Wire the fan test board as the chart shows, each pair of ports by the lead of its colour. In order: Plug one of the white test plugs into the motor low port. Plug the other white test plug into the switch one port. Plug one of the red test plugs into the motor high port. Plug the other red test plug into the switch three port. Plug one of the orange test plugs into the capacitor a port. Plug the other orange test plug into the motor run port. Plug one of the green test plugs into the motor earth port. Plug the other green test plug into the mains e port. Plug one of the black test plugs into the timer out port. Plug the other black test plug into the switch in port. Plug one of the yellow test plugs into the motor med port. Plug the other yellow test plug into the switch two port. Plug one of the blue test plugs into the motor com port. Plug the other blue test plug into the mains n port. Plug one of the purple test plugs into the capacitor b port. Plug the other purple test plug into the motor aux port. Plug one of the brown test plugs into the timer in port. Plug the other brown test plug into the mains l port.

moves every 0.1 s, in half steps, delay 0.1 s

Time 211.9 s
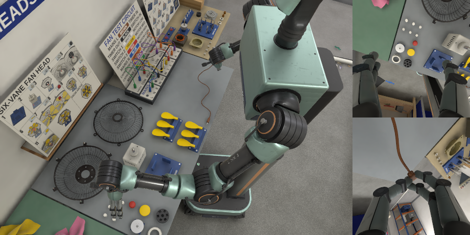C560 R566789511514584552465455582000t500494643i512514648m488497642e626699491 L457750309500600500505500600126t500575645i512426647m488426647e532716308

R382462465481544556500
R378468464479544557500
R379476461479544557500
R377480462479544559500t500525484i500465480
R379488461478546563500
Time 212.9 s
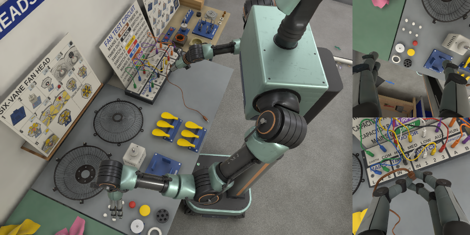C560 R503783493451581532566511574000t500494644i512514648m488497642e610716482 L457750309500600500505500600126t500575645i512426647m488426647e533716308

R414566476495514520500
R437570487t500528481i500468483
R463560501500500502500
R479542507
R493520506
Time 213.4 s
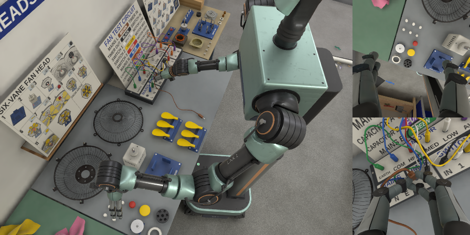C560 R484798490444575534571522567000t500494643i512514648m488497642e593728464 L457750309500600500505500600126t500575645i512426647m488426647e533716308

R500506502
hold
hold
hold
hold
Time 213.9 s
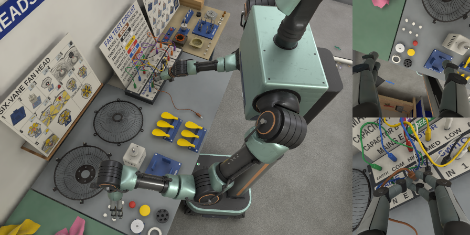C560 R483800490444575534571522567000t500494643i512514648m488497642e591728464 L457750309500600500505500600126t500575645i512426647m488426647e533716308

hold
hold
hold
hold
R502502500502500501500
R502506500503500503500
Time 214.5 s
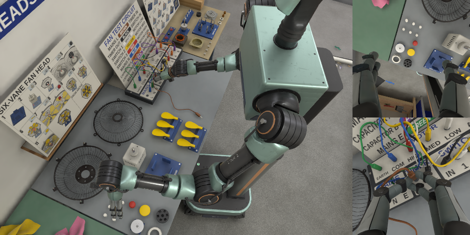C560 R483800490444575534571522567000t500494643i512514648m488497642e591728464 L457750309500600500505500600126t500575645i512426647m488426647e533716308

R502508500503500503500
R502508501
R502508501
R502510501
R502512500
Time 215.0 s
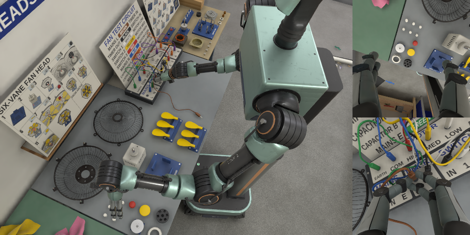C560 R483802490442574536570522568000t500494643i512514648m488497642e590728463 L457750309500600500505500600126t500575645i512426647m488426647e533716308

R504514499
hold
R504508499
hold
hold
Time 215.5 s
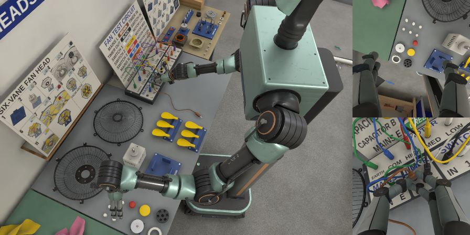C560 R484804490442573536570522568000t500494643i512514648m488497642e589728462 L457750309500600500505500600126t500575645i512426647m488426647e533716308

R504506499
R504510499
R504514501
R504516501
R506518501
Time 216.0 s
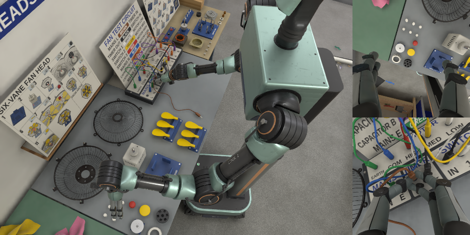C560 R484805490442573536570522568000t500494643i512514648m488497642e589729462 L457750309500600500505500600126t500575645i512426647m488426647e533716308

R506520501
R507524502
R507526502
hold
hold
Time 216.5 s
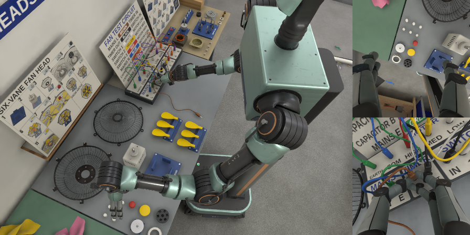C560 R483806490441572536570522568000t500494643i512514648m488497642e588729462 L457750309500600500505500600126t500575645i512426647m488426647e532716308

hold
R509512502t500521487i500475489m500490494
R509504502t500508496i500491497m500496498
R509500502t500499500i500501500m500501500
R510496500
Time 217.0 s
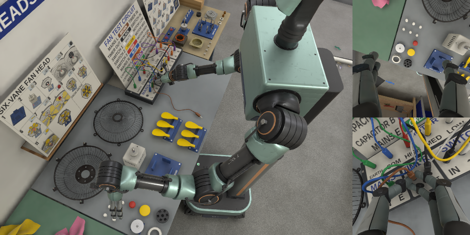C560 R484806490442573536570522568000t500493644i512514648m488498642e589729462 L457750309500600500505500600126t500575645i512426647m488426647e532716308

R519482493t500500499i500502500m500501500
R528462487t500499499i500502499m500503500
R540436478t500493500i500506499m500512501
R548420470503496495500t500492501i500503499m500515503
R555416462515476476500t500493502m500514504
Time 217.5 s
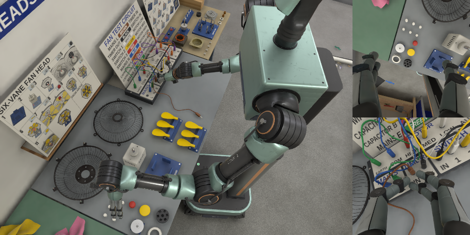C560 R490797487443574536570522568007t500488644i512519647m488505642e597727462 L457750309500600500505500600126t500575645i512426647m488426647e533716308

R554426458526454453500t500495501i500499499m500509503
R548444461528438440500t500497501m500506502
R541462465526430436500
R536474469518424438500
R536478469512420439500
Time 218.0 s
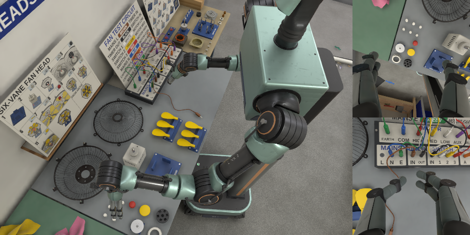C560 R503782477464588530531482593019t500482645i512518646m488517646e604726460 L457750309500600500505500600126t500575645i512426647m488426647e533716308

R540484470505414443500
R541490467497412447500
R541494467488412451500
R541498465483410457500
R541504467476408463500
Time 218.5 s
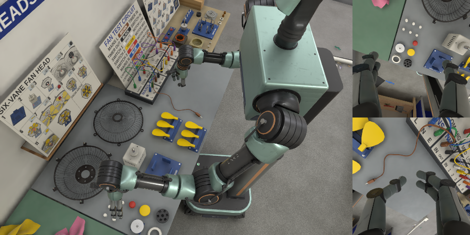C560 R514780468492599511449487585019t500481645i512518646m488517646e598727463 L457750309500600500505500600126t500575645i512426647m488426647e533716308

R541508467471406466500
R541510467467406473500
R539514468462408478500
R540518470457412484500
R538520470452412489500
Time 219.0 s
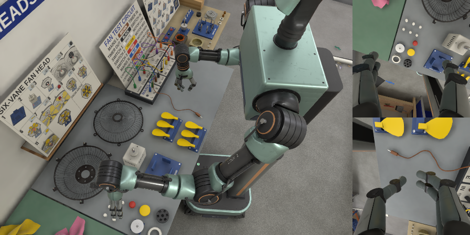C560 R524783458518597487404521518019t500481645i512518646m488517646e594727467 L457750309500600500505500600126t500575645i512426647m488426647e533716308

R537524473446412497500
R533526474443414502500
R531530476440418508500
R529532476437420513500
R528540479440428517500
